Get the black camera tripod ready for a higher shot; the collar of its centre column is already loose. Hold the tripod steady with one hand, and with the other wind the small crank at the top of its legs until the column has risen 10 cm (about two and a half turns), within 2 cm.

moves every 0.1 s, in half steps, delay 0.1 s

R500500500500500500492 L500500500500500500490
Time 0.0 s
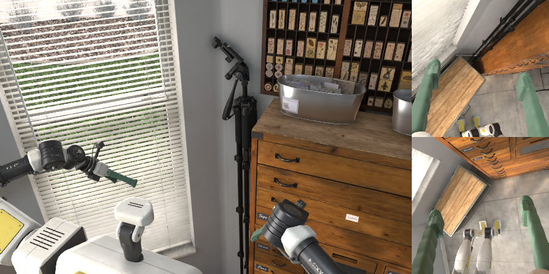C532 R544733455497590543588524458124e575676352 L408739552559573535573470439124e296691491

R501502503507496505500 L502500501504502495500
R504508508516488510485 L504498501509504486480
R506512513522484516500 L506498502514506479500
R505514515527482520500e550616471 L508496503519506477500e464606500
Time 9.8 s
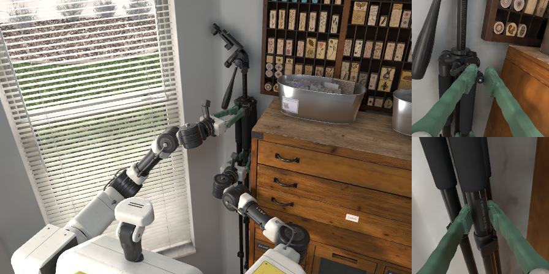C532 R534738592546505588589495454020e559740464 L525673580572500569569500428011e411729535

L467458533e496478501
L462470542
L461488546
R503500499 L458504547
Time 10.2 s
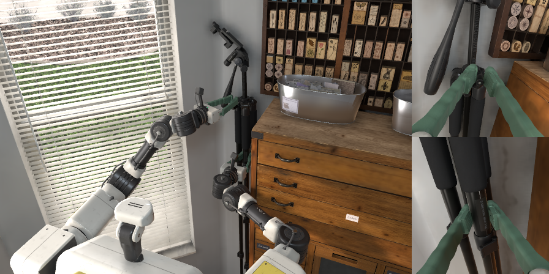C532 R534738592546505588589495454020e559740464 L519666585573499569569500427011e411726535

L461522544
L468536537
L474550531
L484558522
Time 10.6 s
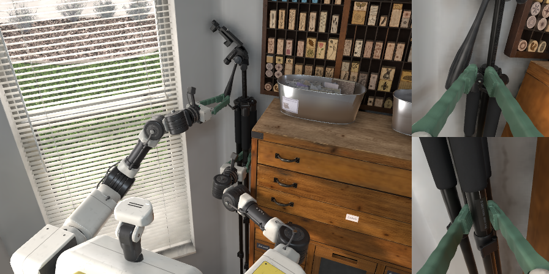C532 R534738591546505588589495454020e559740464 L511670594572499569569500428011e403730538

L494568511
L504568499e484554503
L515566486
R500500500 L525560477
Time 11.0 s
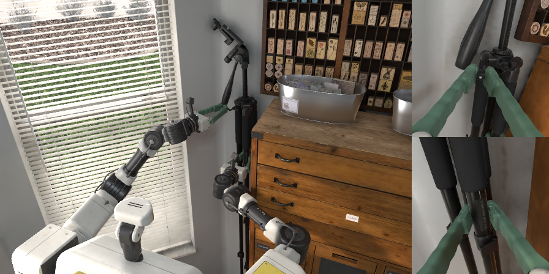C532 R535738591546506588589495454020e559740463 L511683594572499570570499428011e399740539

L533550467
L537536460
L541518457
L541502455
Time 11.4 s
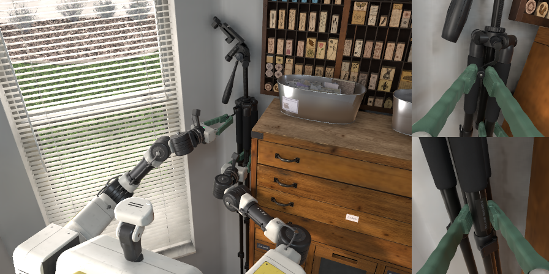C532 R535738591547506588589495454020e560740463 L517691588572500570570499428011e401744538

L541486457
L534472463
L528458469
L518450479
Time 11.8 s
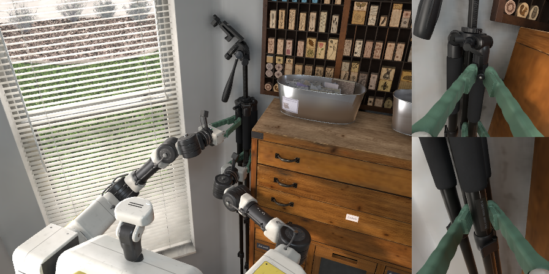C532 R535738591547505588589495454020e559740463 L524687581572500570570500428011e406741537

L508442490e529468489
L498440499
L490446509
L484454516
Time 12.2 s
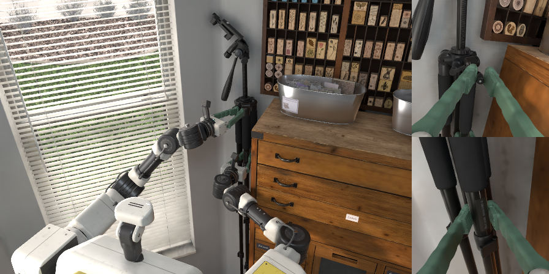C532 R535738591546505588589495454020e559740464 L525675579572500569569500428011e413734534

R501500498 L484470516
L489484513
L495496509
hold
